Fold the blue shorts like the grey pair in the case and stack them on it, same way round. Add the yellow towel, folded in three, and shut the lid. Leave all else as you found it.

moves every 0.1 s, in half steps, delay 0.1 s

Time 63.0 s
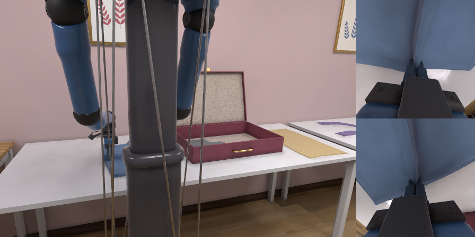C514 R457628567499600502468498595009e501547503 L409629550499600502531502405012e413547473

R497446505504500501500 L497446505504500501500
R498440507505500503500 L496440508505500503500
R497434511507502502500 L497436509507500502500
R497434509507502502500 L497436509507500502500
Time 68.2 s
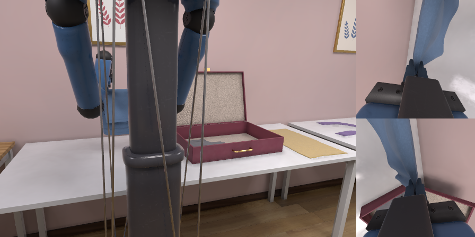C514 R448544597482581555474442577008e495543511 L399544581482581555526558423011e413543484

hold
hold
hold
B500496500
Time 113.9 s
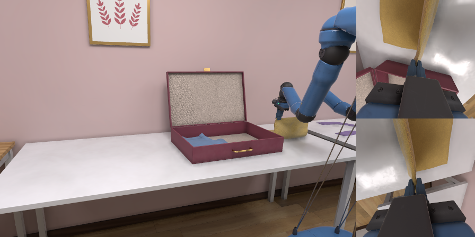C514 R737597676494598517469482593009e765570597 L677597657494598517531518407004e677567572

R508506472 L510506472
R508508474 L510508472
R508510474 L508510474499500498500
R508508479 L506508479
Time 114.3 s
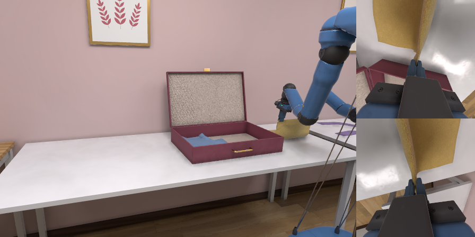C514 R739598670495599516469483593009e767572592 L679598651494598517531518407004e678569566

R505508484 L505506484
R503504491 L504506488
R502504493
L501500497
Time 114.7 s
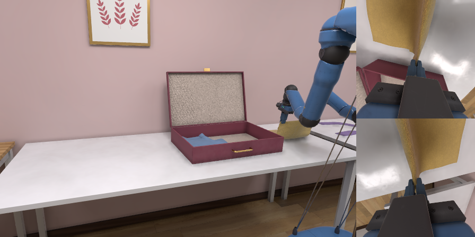C514 R740600667495598516469483593009e769573588 L680600647495598517531517407004e678571563

hold
hold
L500500500
hold
hold
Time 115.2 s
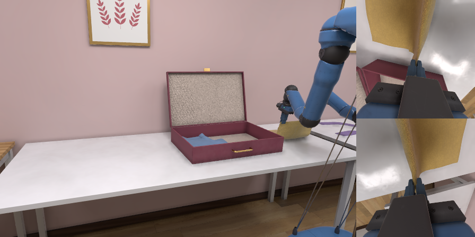C514 R740600666495599516469483593009e769573588 L680600646495599517531517407004e678571562

R503500497 L501502496
R504504492503500501500 L501504491503500501500
R506510485 L505508484
R508514479503500501500 L508514479503500503500
R510520472504500501500 L508520472505500503500
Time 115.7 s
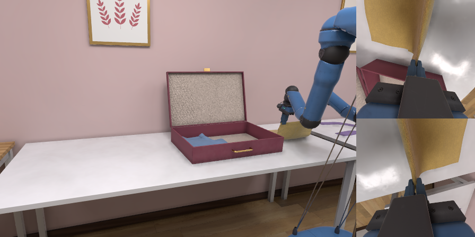C514 R741601665494598517469482593009e770574585 L681601645495598517531518407004e678572560

R511524469507500502500 L508524468505500503500
R511526469509500503500 L510528465508500504500
R510528472509500503500 L511530469509500503500
R508532474509500503500 L510530472512500504500
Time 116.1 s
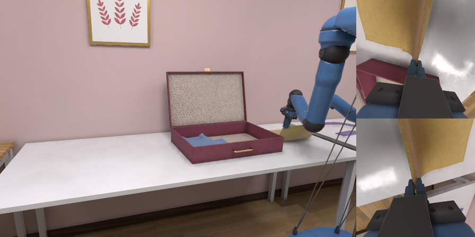C514 R743606658493597522469477592009e774576575 L683607638492597521531523408004e678575550

R508532479512500504500 L506530475512500504500
R508532480512500504500 L507532477512500504500
R506532481512500504500 L508532479514500504500
R505532484514500504500 L506532481514500504500
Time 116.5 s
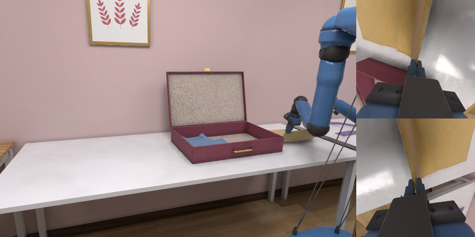C514 R745614653490595530470468590009e778577563 L685614632489595530530531410004e677576538

R505532484514500504500 L504532482514500504500
R506532485514500504500 L504534482514500504500
R504532486514500504500 L505534484515500506500
R504532488514500504500 L504532486515500506500
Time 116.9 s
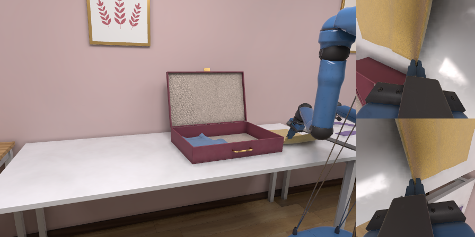C514 R746621650487591540471458586006e782576553 L686621628487591539529541414004e675577528

R503530491512500504500 L504528486512500504500
R504524492510500505500 L503524489511500503500
R503518495509500503500 L502520493509500503500
R501512497507500502500 L501512496
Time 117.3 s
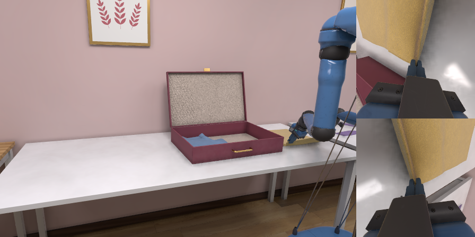C514 R746628648484587547473450582006e785574545 L687628625484586548528550418004e672576521

R499508498504500501522 L499508496503500501524
R502502499 L500502500
R502498499500500500523 L500496500501500502525
R501494496 L501492497500500500500
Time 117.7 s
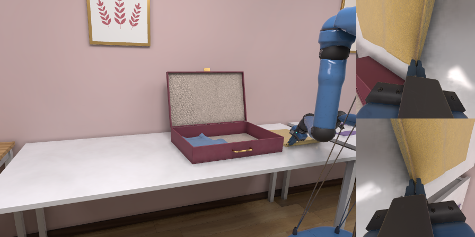C514 R746629647483585551473447580014e786574543 L687630625483585550527553419009e671576520

R501492491497500499504 L502492493497500499509
R506488485495500497500 L504488486495500497500
R506482481493500498505 L506482481493500498505
R507478477491500497500 L508476479491500497500
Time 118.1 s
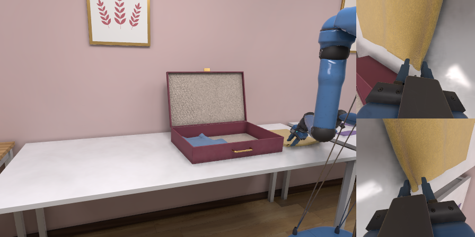C514 R747628645484586549473449581032e787573542 L688628623484586548527551418033e671576519

R507472477488500496505 L506472481488500496505
R505470484486500496500 L505470490485500494500
R501470497484500495505 L501470502484500495504
R497470516484500495500 L494470519484500495500
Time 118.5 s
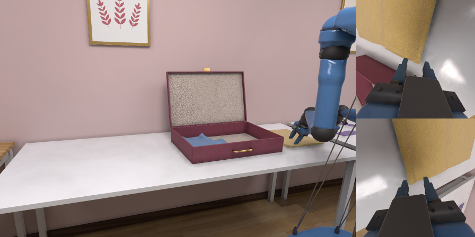C514 R749622641486590541471456585042e787573542 L689622619486590541529543414043e672576520

R491470530484500495504 L489470531484500495504
R486472540483500493500 L485472543484500495500
R484474547483500493504 L483476552484500497504
R483480550484500495500 L483482552484500497500
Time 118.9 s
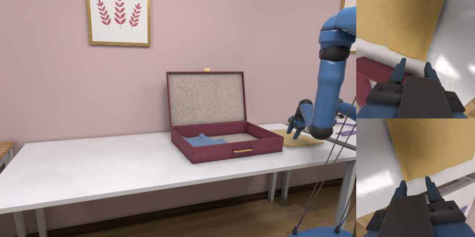C514 R747615646490595530470469590051e781576556 L687615625490595529530531410051e676577532

R484488547484500495500 L483488550485500494500
R486494547486500496500 L482494548485498494500
R486498547488500496503 L484498547488498496503
R483500545488500496500 L484502547489500497500
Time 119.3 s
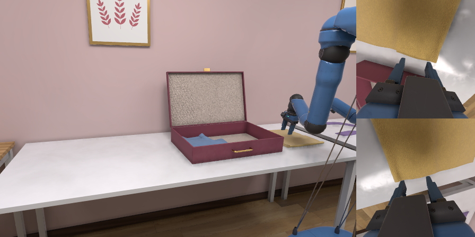C514 R743612657494598518469481593055e774576574 L683613637494598518531519407055e677575550

R484502547489500497500 L484504547489500497500
R483508550491500497500 L485508549491500497500
R483510550490500495503 L483510550491500497503
R483510545491500497500 L484510547491500497500
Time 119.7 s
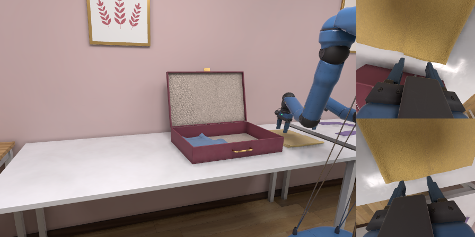C514 R740614668497600509468490594058e769573589 L680614648496600509532510406058e677570564

R486512540491500499500 L487512542491500497500
R490512533493500498500 L488512533493500498500
R492510528495500497500 L492510526495500497500
R494506519 L495506516
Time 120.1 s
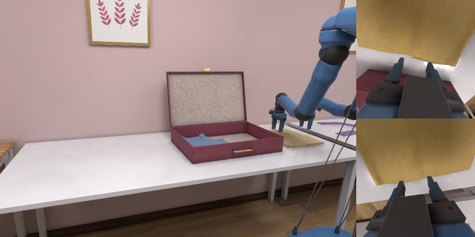C514 R737616677499600502468498595061e764568601 L676617657499600502532502405061e676564576

R495504510 L497504509
R499502503500500500500 L497502505500500500500
hold
hold
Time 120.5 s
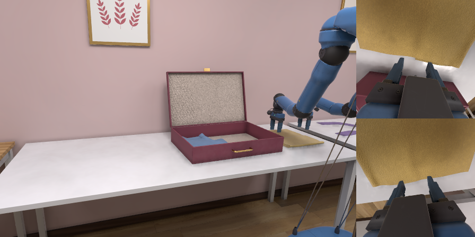C514 R736618680500600500468500595061e763566605 L675618660500600500532500405061e675562580

hold
R498506501 L502506499
R496514501497502499503 L501512502498500501503
R496522501 L501522502497500499500
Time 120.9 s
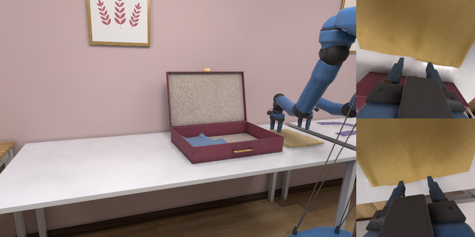C514 R735619680500600500468500595061e763566605 L676619660500600500532500405061e675562580

R497530503497500499500 L501530504497500499500
R496534501496500499500 L501534504497500499500
R494534502 L501534504497500499500
R495534504497500499500 L501534504497500499500
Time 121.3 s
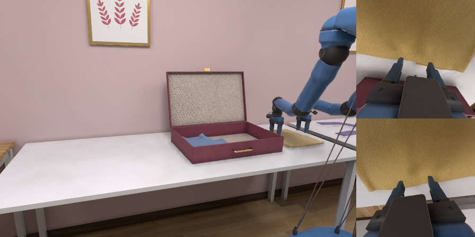C514 R734626680501600497469503595064e762565607 L676626661500600497532497405064e675561582

R495532504497500499500 L501532504497500499500
R496524501497500499500 L501524502497500499500
R498516501 L501514502
R498506501 L500506500
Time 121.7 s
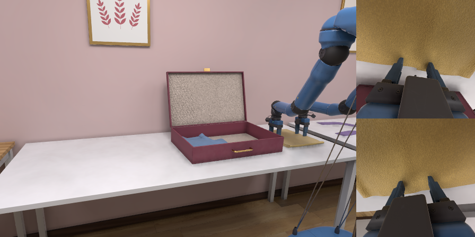C514 R734632681502600495469505595064e761563610 L676632661501600495532495405064e675558586

hold
hold
R502500499
L500500500
R500504500 L500504500
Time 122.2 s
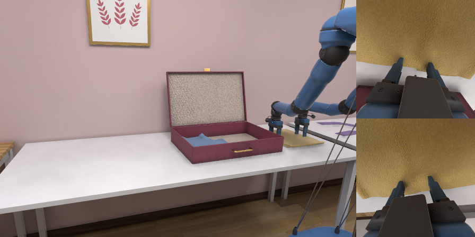C514 R733633681502600495469505595064e760563610 L676633662501600495532495405064e675558586

R499506498 L500508500
R499508498 L499508498
R500508500 L499508498
R500510500 L499508498
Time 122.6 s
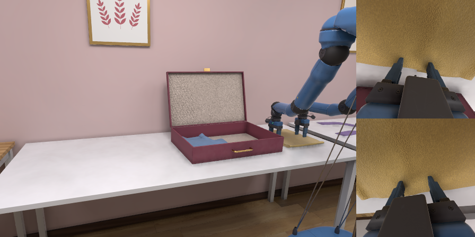C514 R733634681502600495469505595064e760562610 L676634662501600495532495405064e675558586

L500508500
hold
hold
L499510498
hold
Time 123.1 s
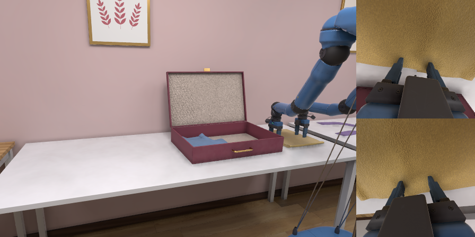C514 R733634681502600496469505595064e760562610 L676634662501600496532496405064e675558587

hold
R499510498498500501491 L499510498498500501491
hold
R500508500
hold
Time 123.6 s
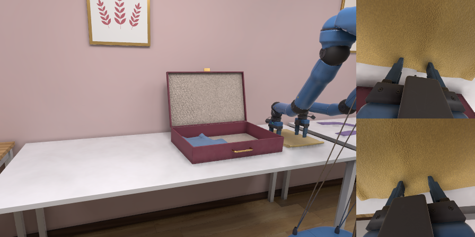C514 R733634681501600496469505595064e760562610 L676634662501600496532496405056e675558587

L499510498499500498503
R501510497500500500503
R501510497500500500495 L499508498498500501495
hold
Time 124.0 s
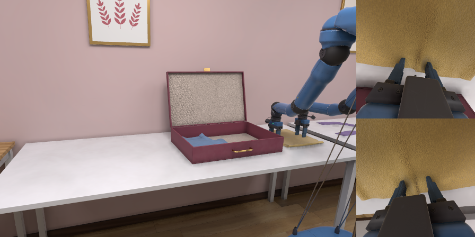C514 R733634681501600496469504595055e760562610 L676634662502600496532496405057e675558586

R502508499497500499490 L500510500498500501490
L500510500497500499490
R499508498497500499490 L499510498497500499490
R500508500497500499492
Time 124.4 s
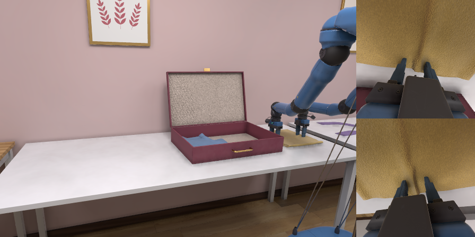C514 R733634681502600495469505595045e760562611 L676634662502600495532495405042e675557587

R500508500498500501490 L501508497497500499490
R500508500498500501500 L501510497496500499490
R500510500497500499500 L499510498496500499494
R502510499496500499490
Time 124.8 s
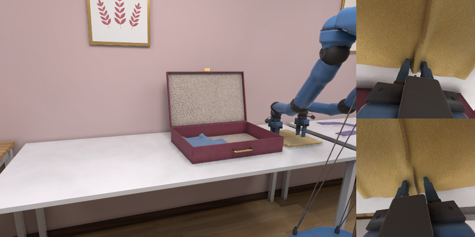C514 R733634681502600494469506595036e760562611 L676634662502600493532493405027e675556588

R501508497496500499490 L499510498497500499493
R502510499497500499490 L499510498496500499500
R500510500497500499490 L499510498496500499494
R500510500496500499500
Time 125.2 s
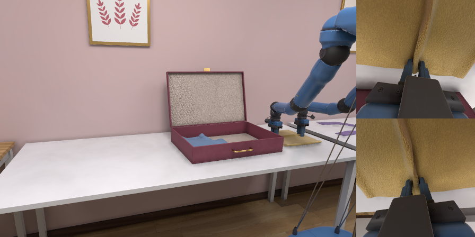C514 R733634681503600492469508595018e760561612 L676634661503600492532491406015e675555589

R500510500496500499491 L500510500497500499493
R500510500497500499491 L500510500498500501493
R502510499499500498494 L499510498498500501500
R502508499500500500494
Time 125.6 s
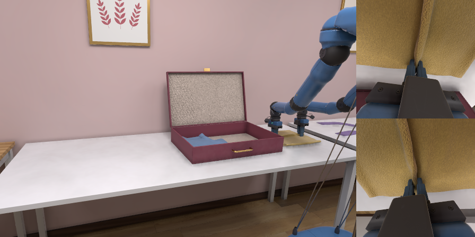C514 R733634681503599490469510594012e759560614 L676634661503600491532490406009e675554590

R502508499500500500494
R502510499
hold
R503510501500500500495
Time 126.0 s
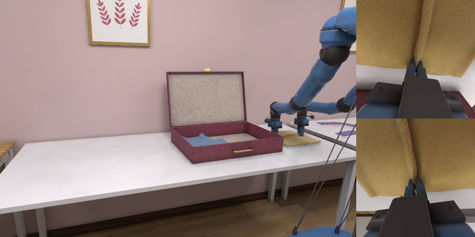C514 R733634681503599491469510594010e759560613 L676634661503599490532490406009e675554591

R503510501500500500495
R503508501500500500495
hold
R503510501
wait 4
R503508501
hold
hold
hold
R502510499
hold
hold
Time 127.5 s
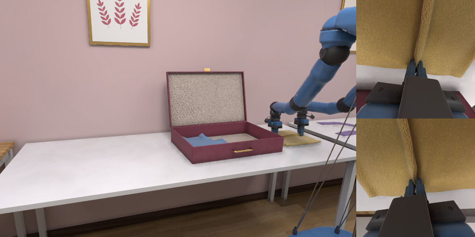C514 R733634681503600491468510594008e759560613 L676634662503599490531490406009e675554591

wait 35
R503506501 L499508498
R503496501e501486502 L499498498e500488500
R503482501e499470503 L499482498e500470500
R503466501e500458500 L500464500e500460500
R502450499e499458498 L500450500e499460498
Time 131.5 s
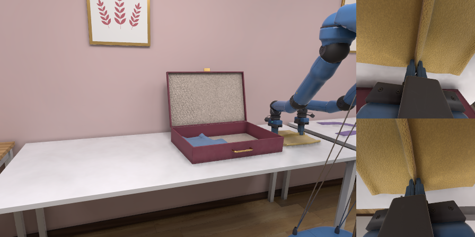C514 R733631681503599490469510594006e759557613 L676631661503599490532489406008e675551590

R501446497e499458498 L499446498e501460496
R501452497e500458500 L499452498e499460498
R499458498e499458503 L500458500e500460500
R500462500e499458503 L500462500e500460500
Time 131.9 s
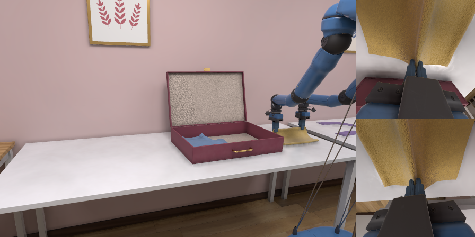C514 R734619681503600491469510594006e759548613 L676620661503599490532490406008e675542590

R501460502e499458503 L500460500e500460500
R500460500e499458503 L500460500e500460500
R499460498e499458503 L499460498e500460500
R501460497e499458503 L499460498e500460500
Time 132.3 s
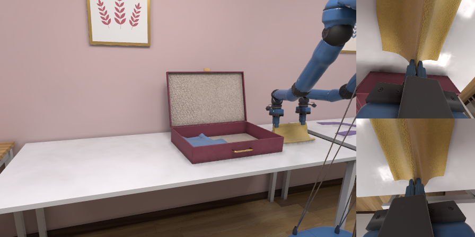C514 R733611681503599490469510594006e759539613 L676611662503599490532489406008e675533590

R502464499e499458503 L499466498e501458502
R500478500e497462505 L500478500e500460506
hold
hold
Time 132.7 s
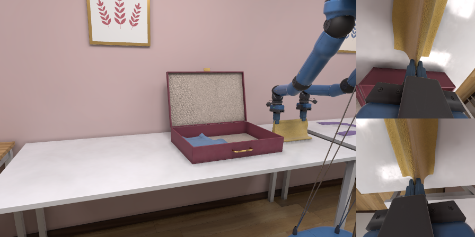C514 R733604681503599490469510594006e759530613 L676605661503599490532489406008e675524591

hold
hold
hold
hold
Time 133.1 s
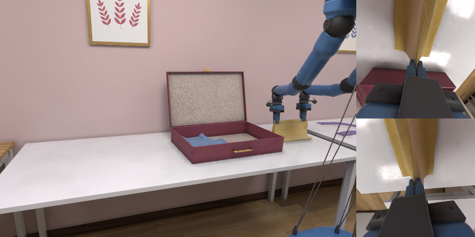C514 R733605681503599490469510594006e759530613 L676605662503599490532489406008e675524591

hold
hold
R502496499499500498500 L500496500
R503494497 L500492500
R501486497 L502486499503500501500
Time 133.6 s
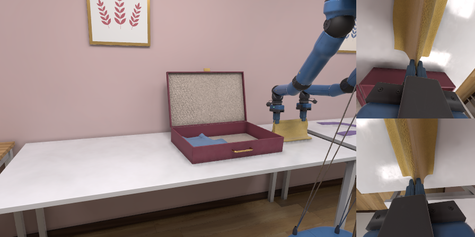C514 R733604681503599490469510594006e759530613 L676605662503599490532489406008e675524591

R501480497503500501500 L501480497504500501500
R502474499504498501500 L503472495504498501500
R504468499504498501500 L503466497504498501500
R503460503504498501500 L504462494504498501500
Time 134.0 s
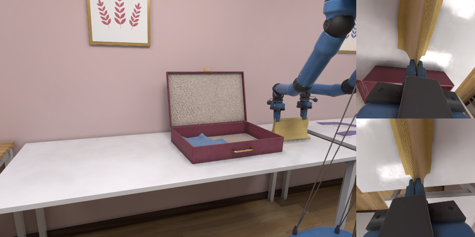C514 R734601681503600492468509594006e760531611 L676600661503600493532492406008e675527587

R503458503504496501500 L506458494504496501500
R504458505504494501500 L508460493504494501500
R506460506506494498500 L510460492504492499500
R506462506503492497500 L511462490504492499500
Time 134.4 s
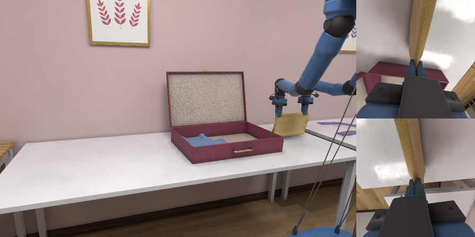C514 R734592682503600496465505594006e761533609 L678592660503600497535496406008e676530582

R504464507503490497500 L511464490504492499500
R504464511504488499500 L513466487501488497500
R504464511503486497500 L517464488501486497500
R504466513503484497500 L518466486503484497500
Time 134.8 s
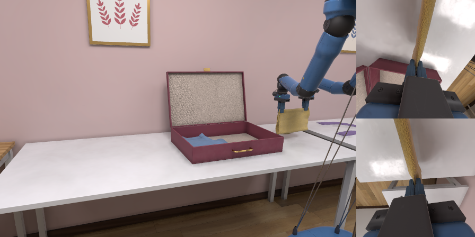C514 R736584683504600499458503591006e761532609 L680584658504600499542498409008e676533579

R503468516503482497500 L520468483503482497500
R504468518505482496500 L523468482503482495500
R502468518504480494500 L525470481504480494500
R502470518504476494500 L529472480504478494500
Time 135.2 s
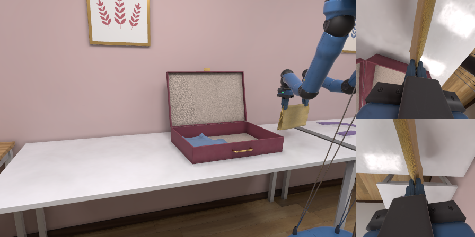C514 R736576687507600502447502585006e760531612 L685576655507600503553499415008e677535575

R501472521504474494500 L531472479504476494500
R499474521507474496500 L533474479504474494500
R497474522507472496500 L537476479504472494500
R494476521506470494500 L541478478507470496500
